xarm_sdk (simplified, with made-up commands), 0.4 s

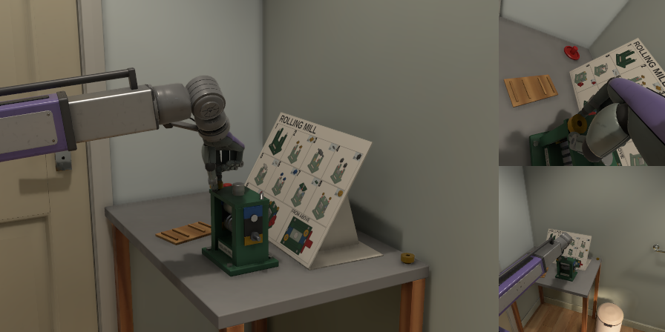R 711 56 164, 0 0 -100, 60 80 0, 6, tips 14 28 121, 16 65 123, 6 35 83, -8 31 75, -17 31 67. Base. Camera 265 -1266 555, 36 90 -25, 93 -37 -1
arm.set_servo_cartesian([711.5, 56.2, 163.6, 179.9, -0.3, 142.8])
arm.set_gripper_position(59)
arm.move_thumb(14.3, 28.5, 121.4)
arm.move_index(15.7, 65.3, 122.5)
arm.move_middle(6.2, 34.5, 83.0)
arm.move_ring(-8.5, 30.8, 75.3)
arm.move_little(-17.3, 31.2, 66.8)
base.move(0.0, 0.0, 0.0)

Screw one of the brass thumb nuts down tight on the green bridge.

arm.set_servo_cartesian([710.9, 57.3, 163.5, 180.0, -0.1, 114.1])
arm.set_gripper_position(0)
arm.move_thumb(19.8, 57.9, 108.4)
arm.move_index(20.8, 34.8, 111.5)
arm.move_middle(6.8, 32.4, 76.5)
arm.move_ring(-8.3, 29.1, 69.2)
arm.move_little(-15.5, 30.0, 60.0)
base.move(-0.1, 0.0, 0.0)
